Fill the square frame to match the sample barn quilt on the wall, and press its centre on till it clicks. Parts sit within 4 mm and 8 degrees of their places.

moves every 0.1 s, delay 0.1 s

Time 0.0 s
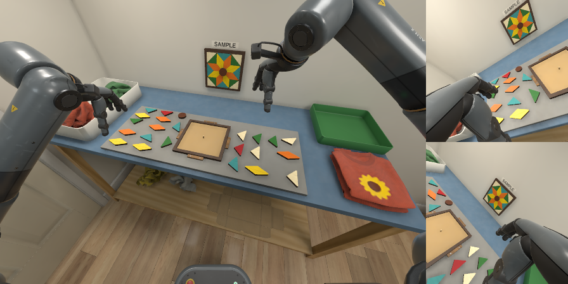C546 R539560354500600500502500600096t517487622i529606624m506607625r482607621e608548286 L423576349501600500499500400096t517513622i529394623m506393625r482393621e383582263

hold
R500497500 L500497500
R500491500e500491500 L500491500e500491500
R500483500e500483500 L500483500e500483499
R500477499e500478500 L500477499e500478500
R500474499e499477501 L500474499e500477502
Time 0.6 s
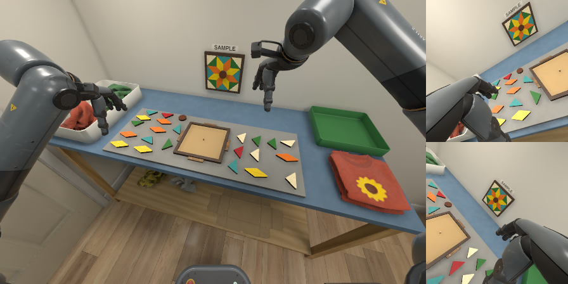C546 R539559354500600500502500600096t517487622i529606624m506607625r482607621e608549287 L423576349501600500499500400096t517513622i529394623m506393625r482393621e383583263

R500475500e500477500 L500475500e500477502
R500478500e500478500 L500478500e500478500
R501480500e500479500 L500480500e500479499
R500481500e501480499 L500481500e500480499
R500486500e501482499 L500486500e500483497
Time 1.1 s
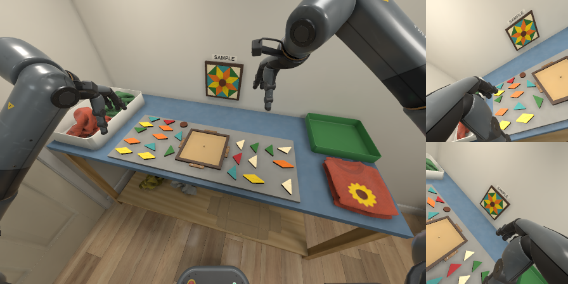C546 R539558354500600500502500600096t517487622i529606624m506607625r482607621e608549287 L423575349501600500499500400096t517513622i529394623m506393625r482393621e383583264

R500494500 L500494500
hold
hold
hold
hold
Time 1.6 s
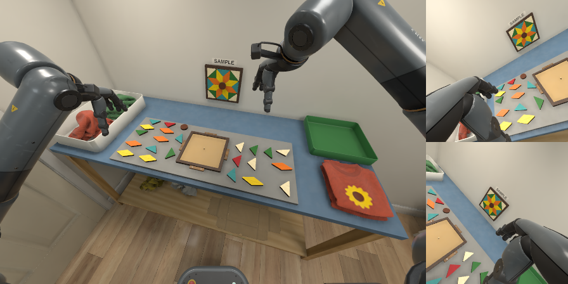C546 R539560354500600500502500600096t517487622i529606623m506607625r482607621e608548286 L423576349501600500499500400096t517513622i529394623m506393625r482393621e383582263

B500500501
B500500507
B500500520
R499500500 L499500500 B500500536
L497500499 B500500550
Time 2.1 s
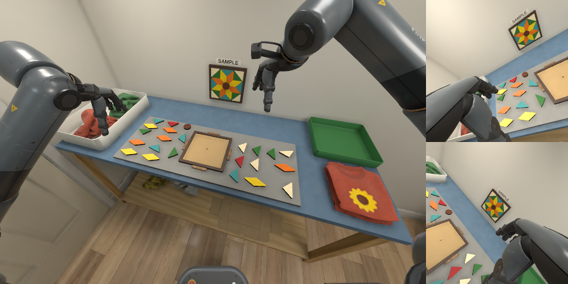C546 R539560355499600500502500600096t517487622i529606623m506607625r482607621e608548285 L423576349501600500499500400096t517513622i529394623m506393625r482393621e383582265

R496499500 B500500559
B500500566
L500500499 B500500570
B500500572
B500500571
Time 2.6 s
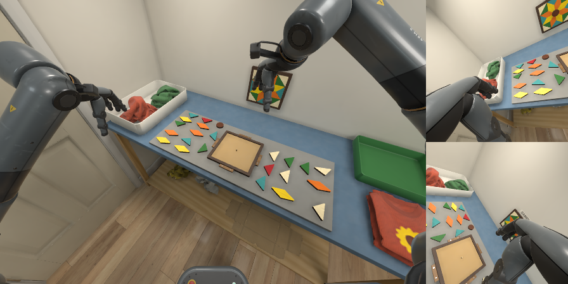C546 R539559355500600500502500600096t517487622i529606623m506607625r482607621e610548284 L423576349501600500499500400096t517513622i529394623m506393625r482393621e384582266

B500500567
B500500560
B500500550
B500500537
R502500499 L502499500 B500500524
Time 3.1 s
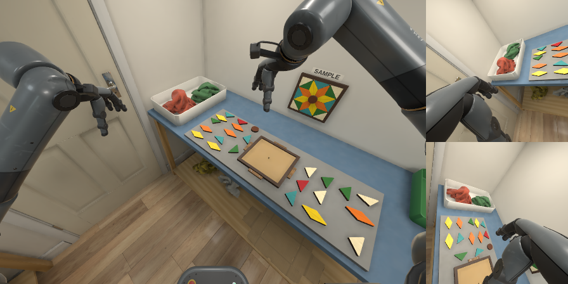C546 R539559355500600500502500600096t517487622i529606623m506607625r482607621e609548285 L423576349501600500499500400096t517513622i529394623m506393625r482393621e384582264

R503500499 B501500510
L502500501 B508500501
L502500501 B521500498
B535500499
B546500500
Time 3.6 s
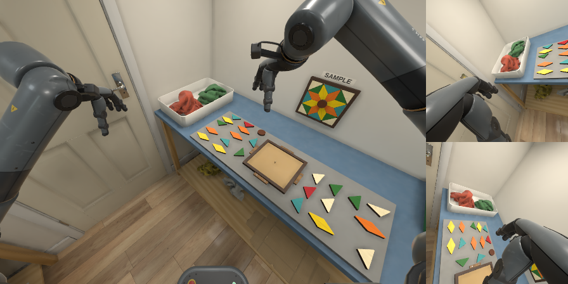C546 R539559355500600501502499600096t517487622i529606623m506607625r482607621e608548287 L423575349501600501499501400096t517513622i529394623m506393625r482393621e383582263

B551500500
B549500501
B541500501
B530500500
B514500500
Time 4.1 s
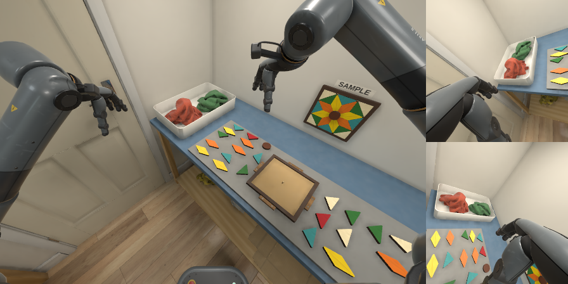C547 R539560354500600500502500600096t517487622i529606623m506607625r482607621e608547284 L423576348501600500499500400096t517513622i529394623m506393625r482393621e383582260

B503500495
B500500485
B502500471
R503501501 L502500502 B503500458
B504500448
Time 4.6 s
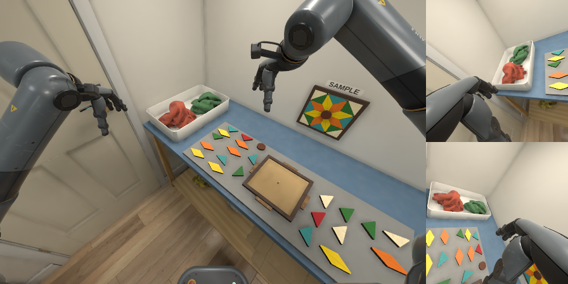C546 R539559355500600501502499600096t517487622i529606623m506607625r482607621e607548289 L423576349501600501499501400096t517513622i529394623m506393625r482393621e383582262

L503501502 B505500439
L502499499 B505500433
R501499498 B505500428
B505500426
R501500500 B506500424
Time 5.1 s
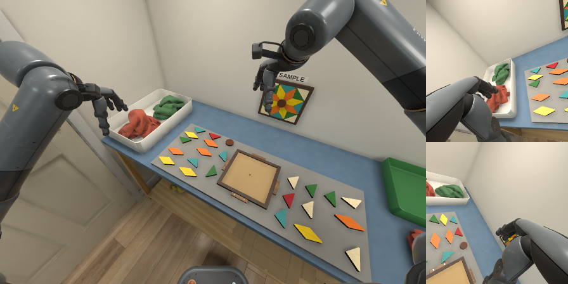C546 R540559354500600500502500600096t517487622i529606623m506607625r482607621e606548289 L424576349501600500499500400096t517513622i529394623m506393625r482393621e382582260

B506500426
B506500430
B505500436
R499499499 B504500444
B504500454
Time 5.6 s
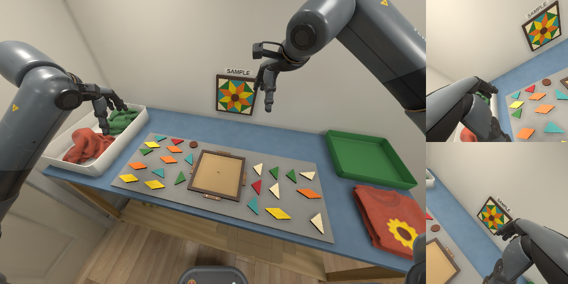C546 R540560354500600500502500600096t517487622i529606623m506607625r482607621e607548288 L423576349501600500499500400096t517513622i529394623m506393625r482393621e382582260

B503500466
R498500500 L498500500 B502500478
B501500490
R498499500 L498500498
R498499500
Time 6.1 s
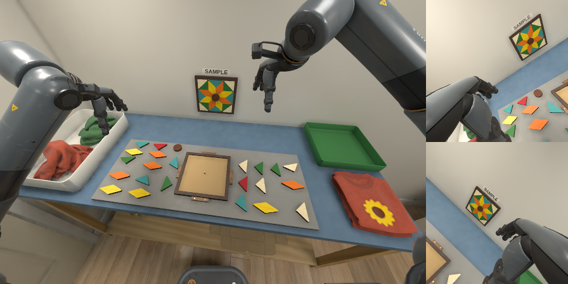C546 R539560354500600500502500600096t517487622i529606623m506607625r482607621e608548286 L423576349501600500499500400096t517513622i529394623m506393625r482393621e383582263

hold
hold
hold
hold
Lm500513500r500505501
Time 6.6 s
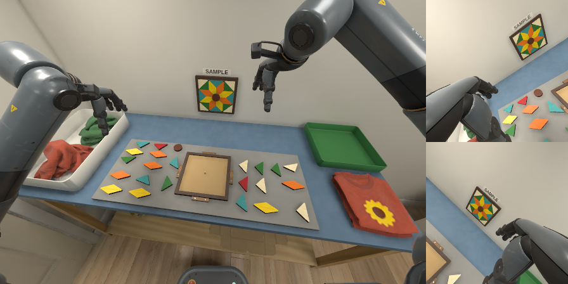C546 R539559354500600500502500600096t517487622i529606623m506607625r482607621e608548286 L423576349501600500499500400096t517513622i529394623m506393625r482393621e383582263

Lm500539491r502527499
Li500501500m500557469r505559479
Lm500548455r504560453
Lm500525460r502537449
hold
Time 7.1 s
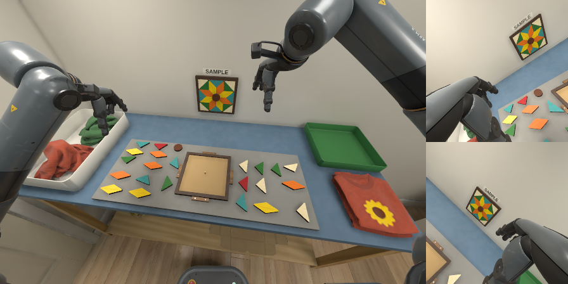C546 R539559354500600500502500600096t517487622i529606623m506607625r482607621e608548286 L423576349501600500499500400072t517513622i529395624m506453589r487457590e383582263

Lr500500489
Lr500500496
hold
Rm500487500r500495501
Rm500461491r502473499
Ri500499500m500443469r505441478
Rm500452455r504441453
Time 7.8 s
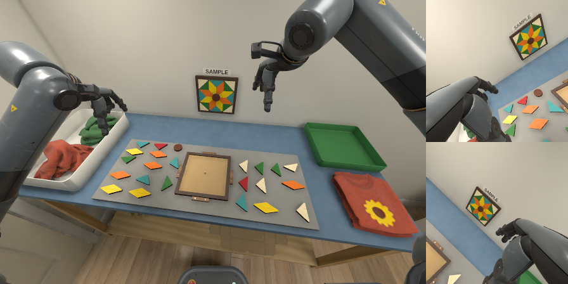C546 R539559354500600500502500600095t517487622i529606623m506592624r483599622e608548286 L423576349501600500499500400071t517513622i529395624m506456575r487460567e383582263

Rm500475460r502463448
hold
Rm500499492r500501489
Rr500500497
hold
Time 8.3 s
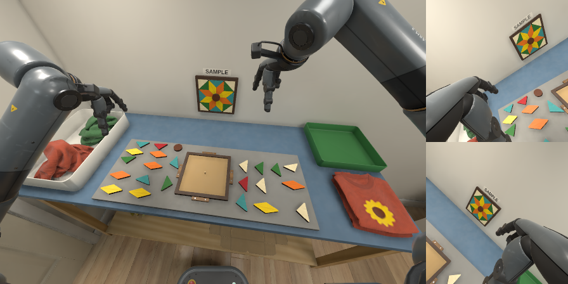C546 R539559354500600500502500600071t517487622i529605624m506544575r487541568e608548286 L423576349501600500499500400071t517513622i529395624m506456575r487460567e383582263

R499501499
R497502497499499501500r500500499
R496503495498498503500e502498499
R494504494497498504500e503497496
R492506491496497505500e502498498
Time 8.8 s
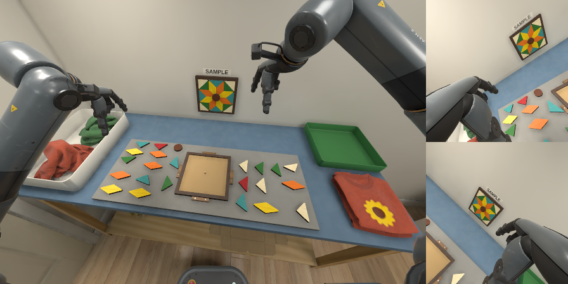C546 R537561353496600498500502600071t517487622i529605624m506544575r487540567e609547286 L423576349501600500499500400071t517513622i529395624m506456575r487460567e383582263

R490507489495496506500e504498495
R488508487493496508500e504498495
R487507484492497509500e505498494
R486508482491497511500e505498493
R485507480490497512500e507497491
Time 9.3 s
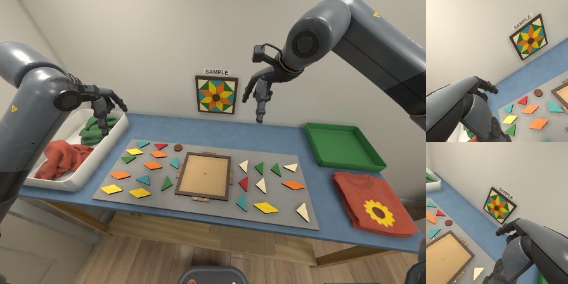C546 R530565345484598486492513599071t517487622i529605624m506544575r487540567e611547283 L423576349501600500499500400071t517513622i529395624m506456575r487460567e383582263

R484505479488498514500e507497491
R483502478487499516500e508495489
R483500477485500517500e508496489
R484497478484502518500e509495487
R485493481482505520500e509494486
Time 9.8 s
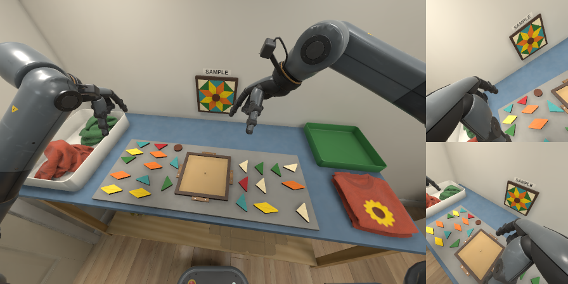C546 R520566333457583464483532593071t517487622i529605624m506544575r487540567e614544278 L423576349501600500499500400071t517513622i529395624m506456575r487460567e383582263

R486488484481507522500e509495485
R488484489480510523500e508495485
R491481495478513523500e507493485
R495479502476516524500e507493484
R501478512475519525500e508494482
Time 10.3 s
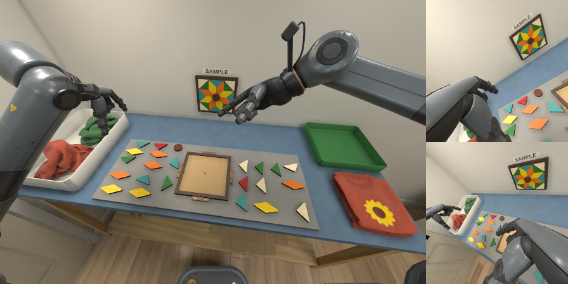C546 R512556326422540452480557580071t517487622i529605624m506544575r487540567e618540271 L423576349501600500499500400071t517513622i529395624m506456575r487460567e383582263

R508480521475522524500e507494482
R517483530474525524500e507492480
R526487539472529524500e506492480
R535494545471531523500e506494480
R543501547470533523500e504494482
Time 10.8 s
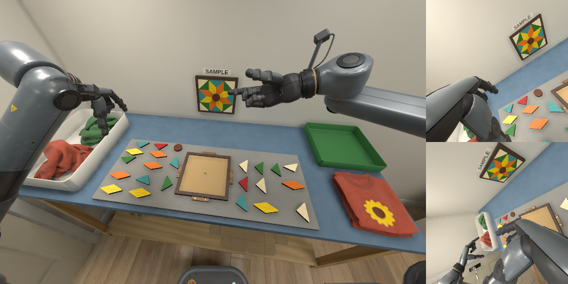C546 R520544343402481491479581554071t517487622i529605624m506544575r487540567e622536260 L423576349501600500499500400071t517513622i529395624m506456575r487460567e383582263

R544504547468533525500e504497485
R533501544464531530500e502506496
R512493537462525537500e501517507
R496487528462517540500e499525515
R493487520463512541500e499532514
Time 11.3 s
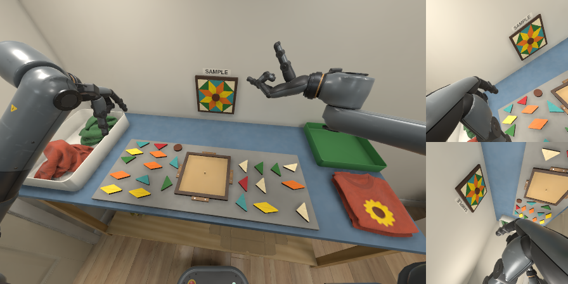C546 R537542369439450562446583513071t517487622i529605624m506544575r487540567e623538257 L423576349501600500499500400071t517513622i529395624m506456575r487460567e383582263

R497490515463510541500e498535511 Le500500500
R503495510462508541500
R508500505461507541500
R512506502461506539500
R516511499462505537500e496537494
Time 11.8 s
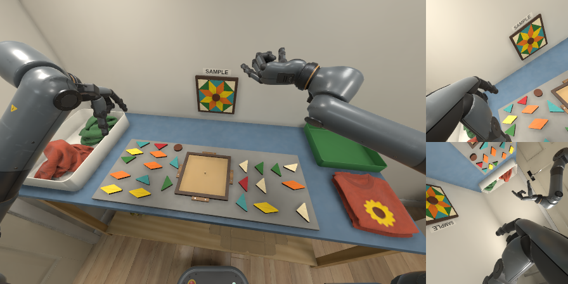C546 R540540376483481597402516486071t517487622i529605624m506544575r487540567e622556262 L423576349501600500499500400071t517513622i529395624m506456575r487460567e383582263

R520516494463504534500e496538489
R525521490464504531500e496535484
R527523486465504529500e496532481
R527522481467503527500e496529478
R526521476469501525500e496526475
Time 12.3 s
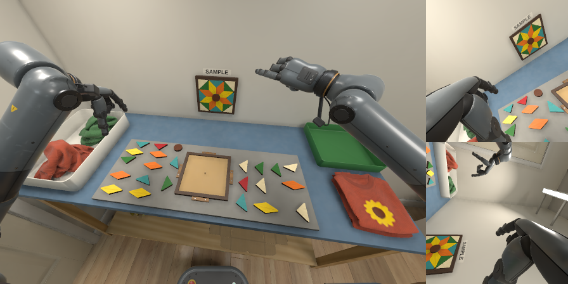C546 R553553371484540590414450507071t517487622i529605624m506544575r487540567e620575254 L423576349501600500499500400071t517513622i529395624m506456575r487460567e383582263

R525520472470501523500e496521474
R525525469470501518500e497517472
R525533467471500509500e499509474
R523540469473498499500e502500479
R521543473476497491500e505493484
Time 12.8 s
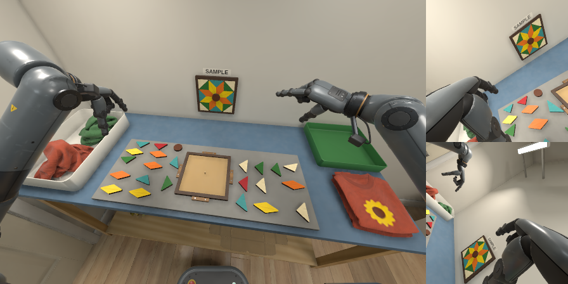C546 R566570353467574558433438541071t517487622i529605624m506544575r487540567e618586239 L423576349501600500499500400071t517513622i529395624m506456575r487460567e383582263

R519541475479496487500e506489490
R519537476481495485500e507487493
R520533477483495486500e506488495
R519528478485496487500e505489496
R518523479486496488500e504491498
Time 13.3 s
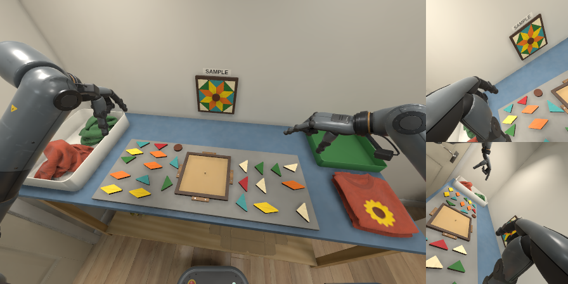C546 R578592337483596524420472553071t517487622i529605624m506544575r487540567e621581233 L423576349501600500499500400071t517513622i529395624m506456575r487460567e383582263

R516519480488496490500
R514515483490497492500
R512511486491498493500
R509508489493498495500e502495500
R506505492495498496500e501498500
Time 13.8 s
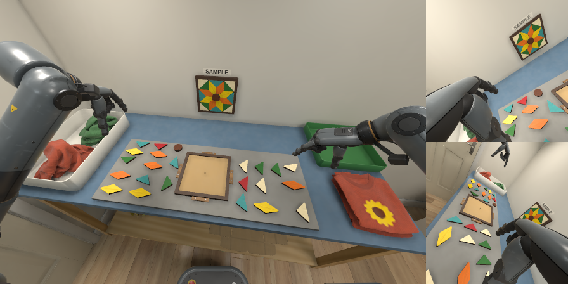C546 R586601327497600503415496552071t517487622i529605624m506544575r487540567e623577231 L423576349501600500499500400071t517513622i529395624m506456575r487460567e383582263

R503502496
R501501498499500499500
hold
hold
hold
R497503501t500505501i499490501 L503506501500503500500t500495501i499510501
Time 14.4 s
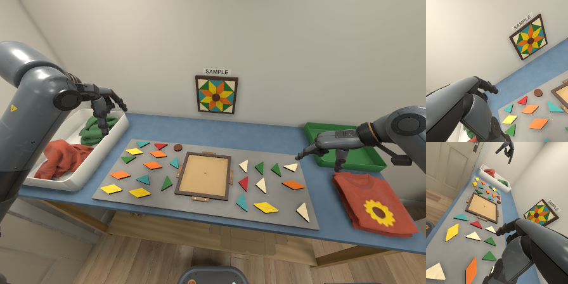C546 R587602325500600500414500551071t517487622i529605624m506544575r487540567e623576230 L423576349501600500499500400071t517513622i529395624m506456575r487460567e383582263

R493508501500499500500t500510502i499485501 L506515502500506501500t500490502i499515501
R488515501500497500500t500510501i499484497 L511527504500512501500t500490501i499516497
R483522502500497500500t500512499i499487490 L515536505500517500500t500488499i499513490
R480527503501497500500t500511494i499488485 L518546506500519500500t500489494i499512485
R478531502501496500500t500513488i500496493 L519553506500520500500t500487488i500504493
